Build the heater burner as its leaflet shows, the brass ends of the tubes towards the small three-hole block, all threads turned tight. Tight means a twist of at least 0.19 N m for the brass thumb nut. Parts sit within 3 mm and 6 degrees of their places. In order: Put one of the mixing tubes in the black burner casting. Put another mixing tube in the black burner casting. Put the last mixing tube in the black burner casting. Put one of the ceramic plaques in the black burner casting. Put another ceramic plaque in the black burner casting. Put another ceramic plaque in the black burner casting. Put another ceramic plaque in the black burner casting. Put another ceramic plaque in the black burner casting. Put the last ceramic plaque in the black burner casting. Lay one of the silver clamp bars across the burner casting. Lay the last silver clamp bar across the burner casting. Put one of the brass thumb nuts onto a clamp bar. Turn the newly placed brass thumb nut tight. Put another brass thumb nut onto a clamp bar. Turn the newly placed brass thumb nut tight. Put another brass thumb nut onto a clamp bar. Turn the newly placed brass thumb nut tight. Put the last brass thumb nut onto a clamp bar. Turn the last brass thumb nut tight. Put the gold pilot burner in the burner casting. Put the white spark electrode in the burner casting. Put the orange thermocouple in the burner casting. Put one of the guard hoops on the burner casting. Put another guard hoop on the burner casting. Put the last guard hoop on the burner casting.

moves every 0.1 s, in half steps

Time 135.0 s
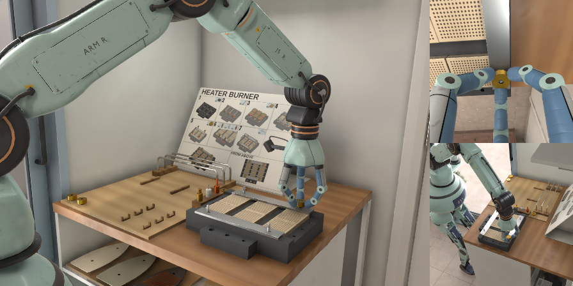C514 R552582462502600500597498524019t500482645i515508645m484508645e486474426

R502500501501618498500
R502500501501618498500t500507497i493497498m509495496
R502500501500620500500
R502500501500618500500
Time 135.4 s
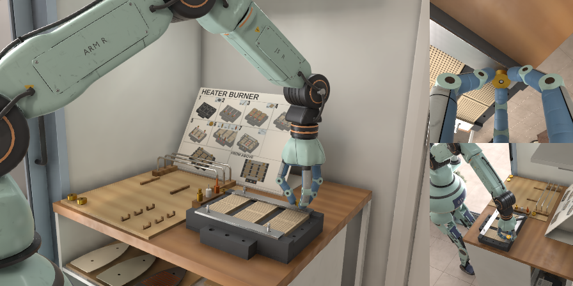C514 R552582462502600499580498440019t500482645i515509646m484509645e486475426

R502500501500620500500
R502500501500618500500
R503500500500618500500
R503500500500618500500
